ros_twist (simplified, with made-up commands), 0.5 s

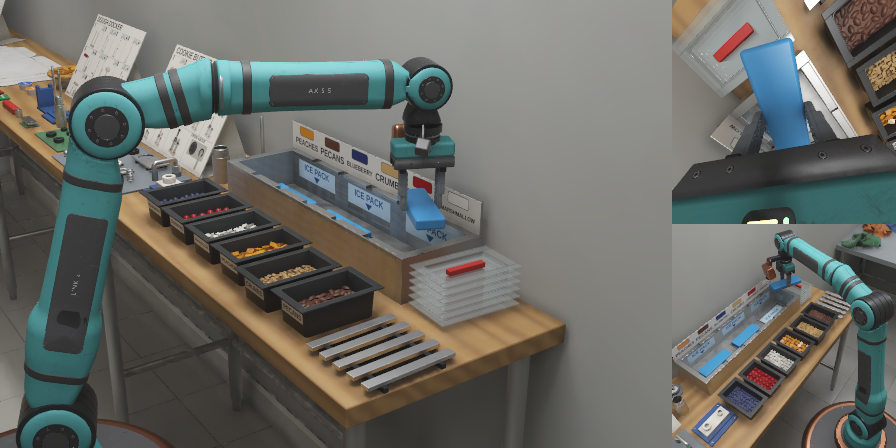R 611 429 177, 0 0 -100, -83 -55 0, 54. Camera 1153 -1058 782, -40 83 -38, 90 43 -1

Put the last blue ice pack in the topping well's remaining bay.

twist: {linear: {x: -0.100, y: 0.095, z: -0.117}, angular: {x: 0.00, y: 0.01, z: 0.61}}
gripper: {position: 0.044}
